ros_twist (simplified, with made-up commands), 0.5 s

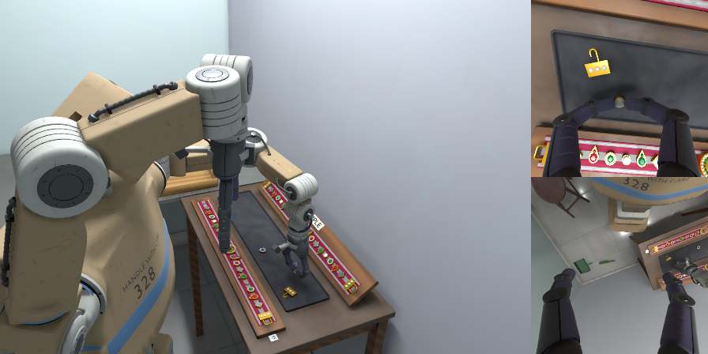R 280 -99 540, 0 0 -100, 0 100 0, 126, tips 0 -74 146, 0 74 147. L 426 329 42, 0 0 -100, -57 82 0, 11, tips 0 14 130, 0 -14 131. Base. Camera 357 -689 947, -3 87 -49, 100 4 2

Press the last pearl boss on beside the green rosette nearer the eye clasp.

right_twist: {linear: {x: -0.001, y: 0.000, z: 0.000}, angular: {x: 0.00, y: 0.00, z: 0.00}}
right_gripper: {position: 0.126}
right_thumb: {thumb_x: 0.000, thumb_y: 0.000, thumb_z: 0.000}
right_index: {index_x: 0.000, index_y: 0.000, index_z: 0.000}
left_twist: {linear: {x: -0.222, y: -0.055, z: 0.000}, angular: {x: 0.00, y: -0.01, z: 1.04}}
left_gripper: {position: 0.000}
left_thumb: {thumb_x: 0.000, thumb_y: 0.004, thumb_z: 0.002}
left_index: {index_x: 0.000, index_y: -0.006, index_z: 0.004}
cmd_vel: {linear: {x: 0.000, y: 0.000}, angular: {z: 0.000}}
